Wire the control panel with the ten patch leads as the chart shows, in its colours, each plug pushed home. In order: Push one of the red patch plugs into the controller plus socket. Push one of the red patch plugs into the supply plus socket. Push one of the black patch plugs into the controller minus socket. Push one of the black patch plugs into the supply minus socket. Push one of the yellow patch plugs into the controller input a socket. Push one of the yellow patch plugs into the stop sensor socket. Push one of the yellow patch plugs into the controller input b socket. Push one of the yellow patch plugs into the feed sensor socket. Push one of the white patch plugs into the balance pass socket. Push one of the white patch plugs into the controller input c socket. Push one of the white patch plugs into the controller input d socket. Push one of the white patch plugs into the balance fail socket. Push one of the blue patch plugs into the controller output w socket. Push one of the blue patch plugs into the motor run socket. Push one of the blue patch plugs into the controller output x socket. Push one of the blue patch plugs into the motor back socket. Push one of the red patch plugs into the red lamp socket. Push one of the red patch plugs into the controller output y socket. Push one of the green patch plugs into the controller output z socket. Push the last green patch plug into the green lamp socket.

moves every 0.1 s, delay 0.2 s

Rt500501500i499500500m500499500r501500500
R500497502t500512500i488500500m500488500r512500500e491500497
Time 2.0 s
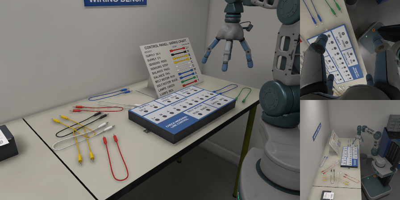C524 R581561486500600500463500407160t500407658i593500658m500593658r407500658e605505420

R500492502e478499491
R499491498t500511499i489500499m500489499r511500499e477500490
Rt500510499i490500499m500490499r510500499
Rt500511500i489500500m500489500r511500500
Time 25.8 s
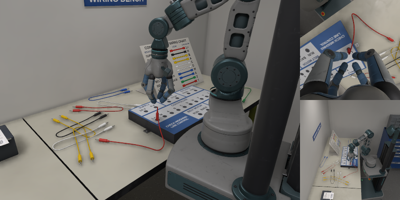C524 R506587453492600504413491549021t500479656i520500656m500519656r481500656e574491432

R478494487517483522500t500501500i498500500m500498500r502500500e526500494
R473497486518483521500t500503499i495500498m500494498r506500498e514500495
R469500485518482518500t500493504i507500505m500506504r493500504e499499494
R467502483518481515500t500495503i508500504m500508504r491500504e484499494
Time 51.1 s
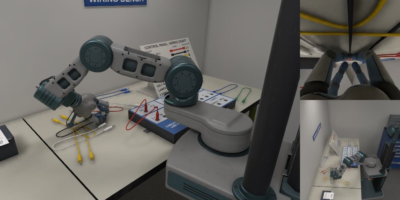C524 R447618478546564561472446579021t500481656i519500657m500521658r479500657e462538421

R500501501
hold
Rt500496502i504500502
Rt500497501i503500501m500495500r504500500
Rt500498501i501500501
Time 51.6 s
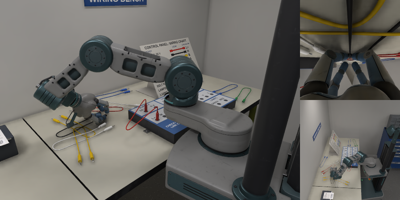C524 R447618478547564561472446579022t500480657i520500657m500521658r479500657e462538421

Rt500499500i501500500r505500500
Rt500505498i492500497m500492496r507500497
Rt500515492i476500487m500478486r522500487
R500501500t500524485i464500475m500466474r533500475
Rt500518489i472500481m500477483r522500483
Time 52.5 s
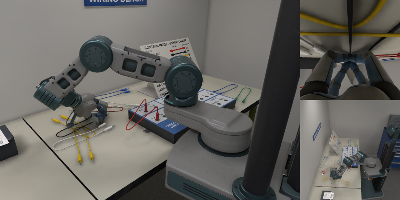C524 R447618478547564561472446579004t500486654i513500654m500509653r490500653e462538421

Rt500517490i473500481m500477483r523500483
R500498500t500520488i470500477m500474480r526500480
R500494500t500522486i467500474m500471477r529500477
R500489500t500520488i469500477m500474480r526500480e499489498
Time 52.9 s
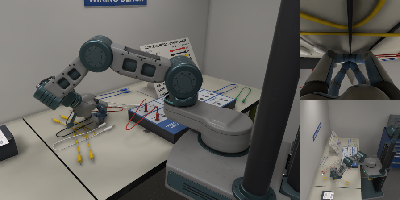C524 R447618478547564561472446579004t500486654i513500655m500508652r491500653e462538421

R501485500t500515492i476500484m500481487r520500487e498484497
R500483500t500510495i484500490m500488493r512500493
R500484500t500508496i486500492m500491494r509500494
R501490500m500490494r510500494
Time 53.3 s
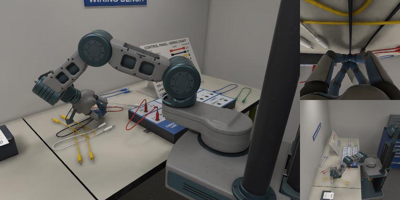C524 R447612478546565561472446579004t500486655i513500655m500509653r491500653e462532420

hold
hold
hold
hold
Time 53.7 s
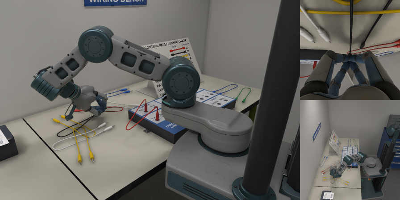C524 R447610478547565561472446579005t500485655i513500655m500509653r490500653e462531420

hold
R502492502500500503500
R504482503500501506500
R507472505499502509500
R508468505498502512500
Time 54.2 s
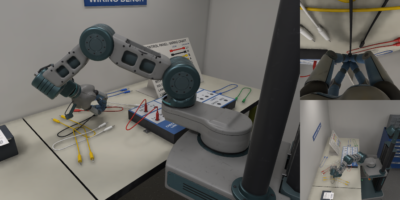C524 R448606479544566561475445579005t500485655i513500655m500509653r490500653e466527421

R508466505498502514500
R508466504498503514500
R505467500498504514500
R502468496497504515500
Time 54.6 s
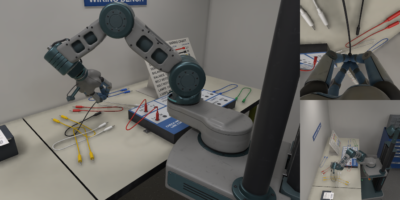C524 R451592481532575558488443581005t500485655i513500655m500509653r490500653e481511426

R500468494497503515500
R499470492497503515500
R497472490496504515500
R496473488496504516500
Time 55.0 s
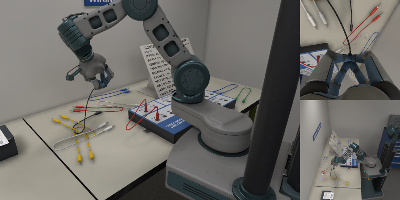C524 R450579478517583553505445584005t500485655i513500655m500509653r490500653e497501428

R495473488496504516500
R495474488495504516500
R494475487495504515500
R495475487495505515500t500509495i484500490m500488492r512500492
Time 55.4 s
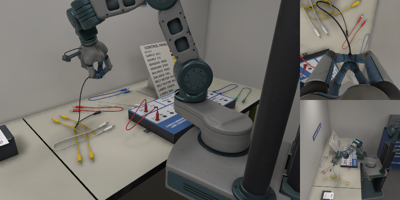C524 R448567473499588548522454586005t500485655i513500655m500509653r490500653e511495429

R494475486494505516500t500509496i485500492m500489494r511500494
R494476487494504516500t500508496i486500492m500490494r510500494
R495476488494504515500t500509496i484500491m500488493r512500493
R494476487493504515500i485500491m500489493r511500493
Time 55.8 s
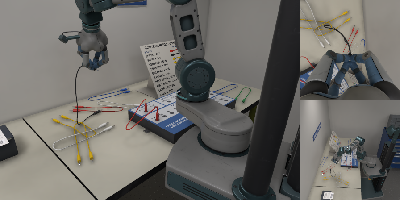C524 R445557467481589541538468587005t500486655i513500655m500509653r490500653e523492430

R494476487493504516500t500508496i486500492m500490494r510500494
R495476487493504516500t500509495i484500490m500488492r512500492
R495475487492504515500t500512493i480500487m500484489r516500489
R493475486492503515500t500508496i486500492m500490494r510500494
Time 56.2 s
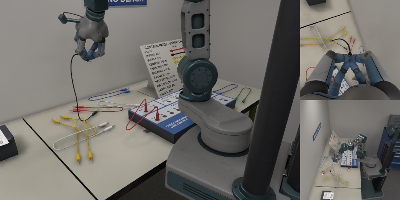C524 R442546461464587535549486586004t500486655i513500655m500509653r490500653e534490432

R493476487492503514500
R494476486492503514500t500511494i482500488m500486491r514500491
R493475485492503514500t500510495i483500490m500487492r513500492
R493474485491503514500t500508496i486500492m500490494r510500494
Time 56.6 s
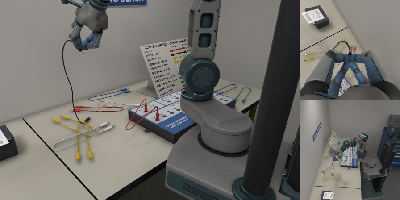C524 R439536455447581527554507584004t500486655i513500655m500509653r490500653e543490433

R493474486491503514500
R493474485491503513500
R493474484492502512500
R492473483492502512500
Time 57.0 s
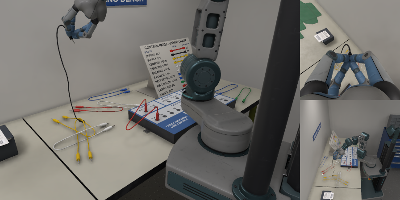C524 R435524448433572520554529579004t500486655i513500655m500509653r490500653e549491433

R492472483492502512500
R491472484492501511500
R492476486493501509500
R494482489495501507500
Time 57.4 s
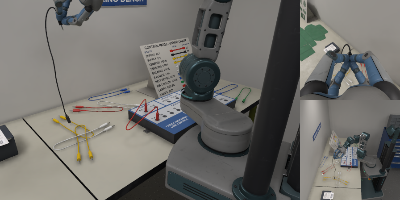C524 R431512441422561514550547573004t500486655i513500655m500509653r490500653e551491434

R497490494
hold
R500500500
hold
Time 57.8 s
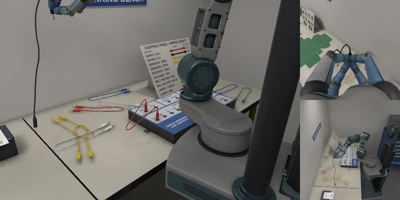C524 R429507438419557512548553570004t500486655i513500655m500509653r490500653e550491434

hold
hold
hold
hold
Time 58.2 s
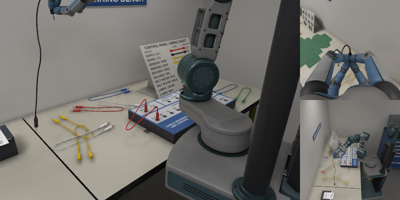C524 R430507438419557512548553570004t500486655i513500655m500509653r490500653e550491434

hold
hold
hold
hold
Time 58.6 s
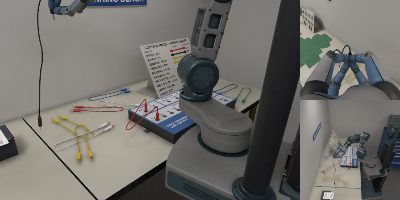C524 R430507438419557512548553570004t500486655i513500655m500509653r490500653e550491434

hold
hold
hold
hold
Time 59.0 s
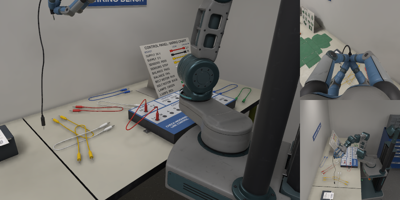C524 R430507438419557512548553570004t500486655i513500655m500509653r490500653e550491434

hold
hold
hold
hold
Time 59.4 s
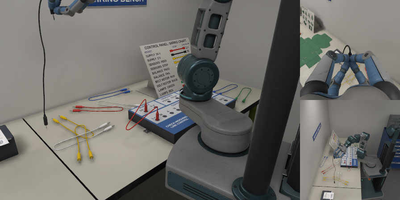C524 R430507438419557512548553570004t500486655i513500655m500509653r490500653e550491434

hold
hold
hold
hold
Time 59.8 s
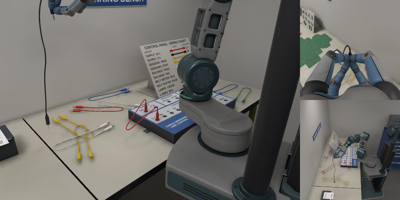C524 R430507438419557512548553570004t500486655i513500655m500509653r490500653e550491434

hold
hold
hold
hold
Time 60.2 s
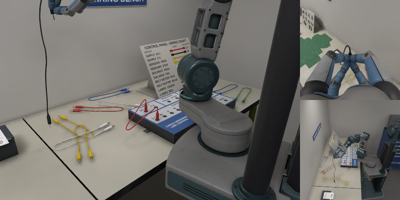C524 R430507438419557512548553570004t500486655i513500655m500509653r490500653e550491434

hold
hold
hold
hold
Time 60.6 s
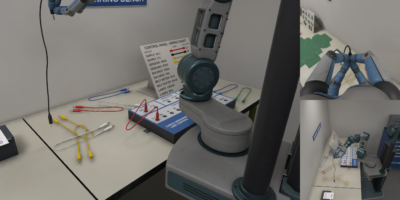C524 R430507438419557512548553570004t500486655i513500655m500509653r490500653e550491434

hold
hold
hold
hold
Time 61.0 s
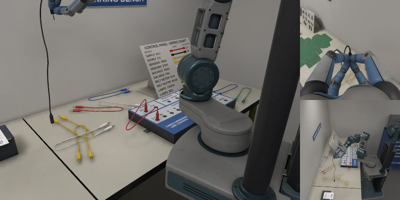C524 R430507438419557512548553570004t500486655i513500655m500509653r490500653e550491434

hold
hold
hold
hold
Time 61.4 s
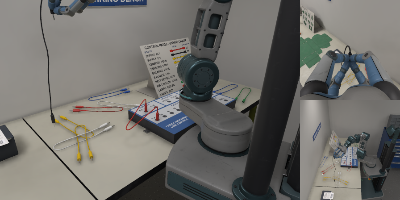C524 R430507438419557512548553570004t500486655i513500655m500509653r490500653e550491434

hold
hold
hold
hold
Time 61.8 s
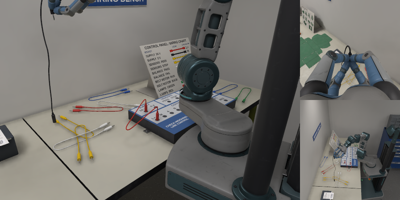C524 R430507438419557512548553570004t500486655i513500655m500509653r490500653e550491434

hold
hold
hold
hold
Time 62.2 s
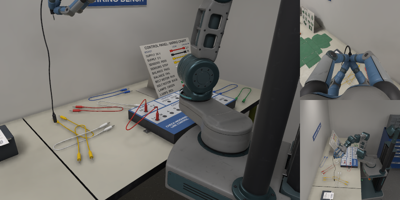C524 R430507438419557512548553570004t500486655i513500655m500509653r490500653e550491434

hold
hold
hold
hold
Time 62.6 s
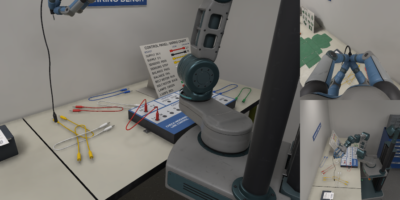C524 R430507438419557512548553570004t500486655i513500655m500509653r490500653e550491434

hold
hold
hold
hold
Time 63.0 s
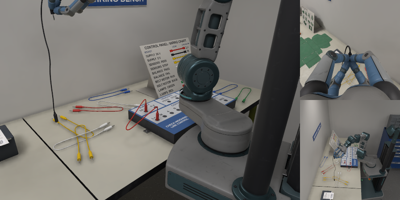C524 R430507438419557512548553570004t500486655i513500655m500509653r490500653e550491434

hold
hold
R504501509
R508501518
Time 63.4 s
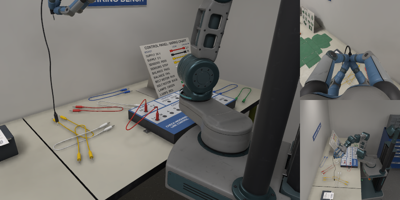C524 R430507438419557512548553570004t500486655i513500655m500509653r490500653e550491434

R513502528500498500500t500509495i484500491m500488493r512500493
R516503534500496499500t500508496i486500492m500490494r510500494
R517503537500496499500t500509495i484500491m500488493r512500493
R517502537499496499500t500512493i480500487m500484490r516500490
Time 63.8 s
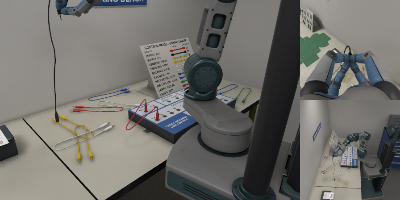C524 R434508448419558511546552572004t500486655i513500655m500509653r490500653e556491433

R517502537499495498500t500511494i481500488m500485491r515500491
R517503537500495498500t500509495i484500490m500488493r512500493
R517505537500494499500t500512493i480500487m500484490r516500490
R517507536500494499500t500515491i476500484m500480486r520500486
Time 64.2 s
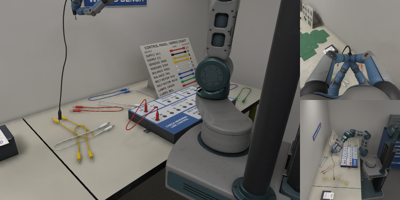C524 R442509464420560505543551574004t500486655i513500655m500509653r490500653e557490436

R518511534499494498500t500517489i473500480m500477483r523500483
R517516529499494499500t500520487i469500477m500474480r526500480
R516524521499494499500t500522485i466500473m500471476r529500476
R516531512500494499500m500471477r529500477
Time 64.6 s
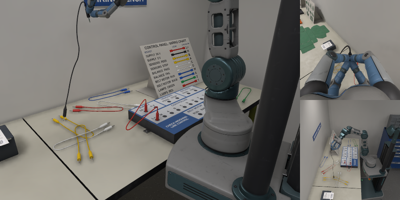C524 R449514478421561498537551578003t500486655i513500655m500508652r491500653e555491444

R518532505500493499500
R521530499499493499500
R526528496499493499500
R528526495500493499500
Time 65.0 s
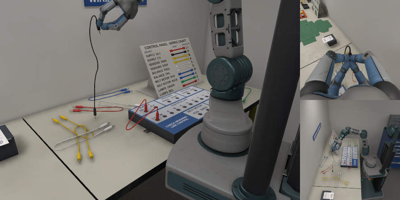C524 R457527481422562490530551581003t500486655i513500655m500508652r491500653e559492446

R530523494500493499500
R531521493499493499500
R531521493499493499500
R531521493499493499500e516502501
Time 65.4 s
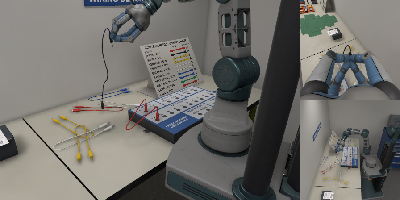C524 R470537478424562482522551583003t500486655i513500655m500508652r491500653e565492445

R531521492499493499500e516503502
R531522493499493500500
R529524493499493500500
R528526493499493500500
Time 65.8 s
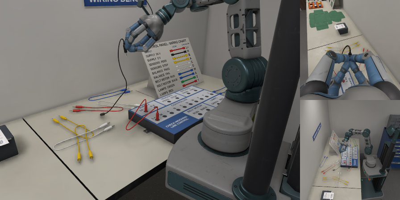C524 R484547475426562474514551585003t500486655i513500655m500508652r491500653e572493445

R527526493499494500500
R526527493499494500500
R525529493500494500500
R525529493499494501500
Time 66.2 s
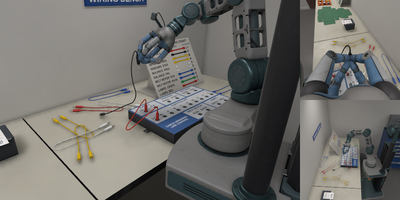C524 R495558471428561467506553585003t500486655i513500655m500508652r491500653e576494447

R525529493499494501500
R524530493499494500500
R523530493499494500500
R523531493499495501500
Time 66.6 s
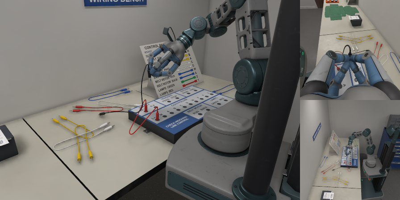C524 R506571468430560460497553584003t500486655i513500655m500508652r491500653e579497451

R523532494500495501500
R521533494500495500500
R516535495499496500500
R511536497499497501500e505520517
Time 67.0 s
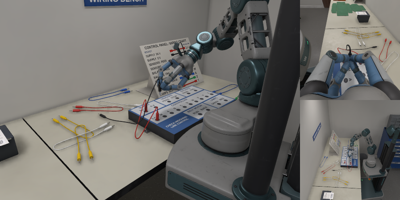C524 R516585465433558454490554584003t500486655i513500655m500508652r491500653e583502457

R505531499500498500500
R502524499
R499518500
R500513500t500517489i472500480m500477483r523500483
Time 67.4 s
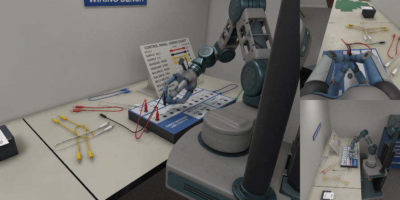C524 R519598464434557452487555583003t500486655i513500655m500508652r491500653e583509464

R500507500t500512493i479500487m500485490r516500490
R500504500t500508496i486500492m500491495r509500495
hold
Rr510500494
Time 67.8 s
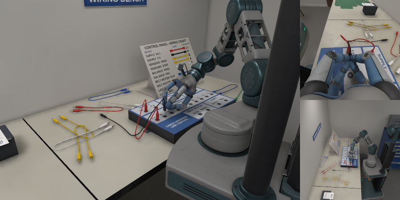C524 R519602464434557452487554583004t500486655i513500655m500509653r490500653e583511466

hold
hold
R499502499
R499505498
R500507498
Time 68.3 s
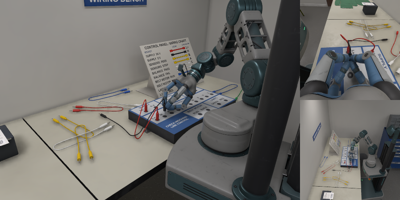C524 R519602464434558452487554583004t500486655i513500655m500509653r490500653e583511466

R500507499
R500505500
R500502500
hold
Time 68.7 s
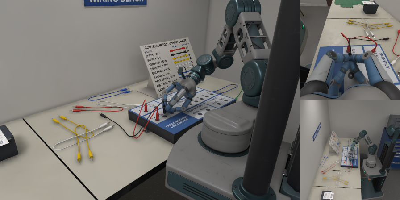C524 R519605463434557452487554583004t500486655i513500655m500509653r490500653e582512467

hold
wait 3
R500501500
hold
hold
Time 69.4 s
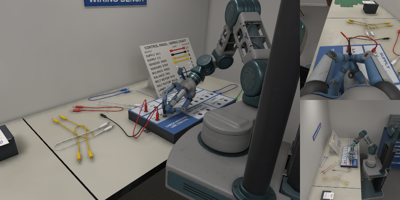C524 R519605463434558452487554583004t500486655i513500655m500509653r490500653e582512467

Rt500512493i480500487m500484489r516500489
R500501500t500514491i476500484m500480486r520500486
Rt500517490i473500481m500477483r524500483
Rt500519488i469500477m500474480r526500480
Rt500522485i466500473m500471476r529500476
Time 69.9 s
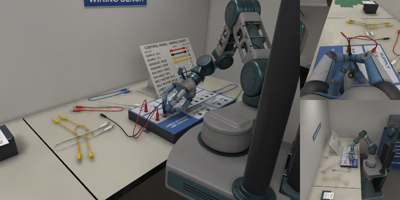C524 R519605463434557452487554583003t500486655i513500655m500508653r490500653e582513468

hold
R500502500r529500477
R502502501501501498500m500472477
R503502503502501497500
R503504502502500496500
R502505501502500495500
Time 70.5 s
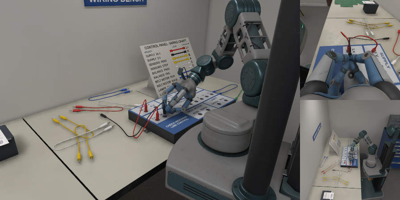C524 R519605464434559453488554583003t500486654i513500655m500508652r491500653e582512467

R501506501503501495500
R500504500503501496500
hold
hold
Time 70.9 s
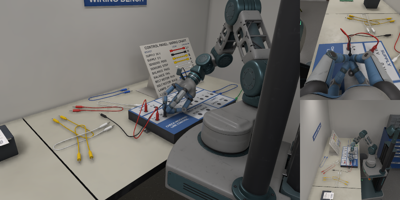C524 R519607464437563455491552585003t500486654i513500655m500508652r491500653e581510464

R501504501500500498500
R501503501
R500501501
R500499500
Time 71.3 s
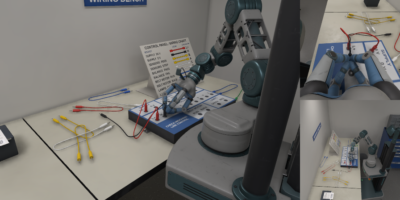C524 R520607464438564455492552585003t500486654i513500655m500508652r491500653e581509464

R499497499
R499496499
Rt500520488i468500476m500474480r526500480
Rt500520487i468500475m500473479r527500479
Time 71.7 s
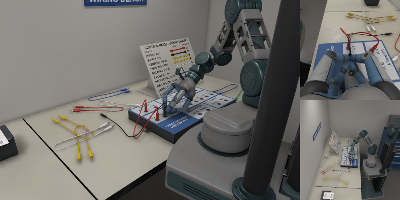C524 R519606464438565455493552585003t500486654i513500655m500508652r491500653e581508463

Rt500522486i466500473m500472477r529500477
hold
R500500500
R501502501
R501505501t500520488i468500476m500474480r526500480
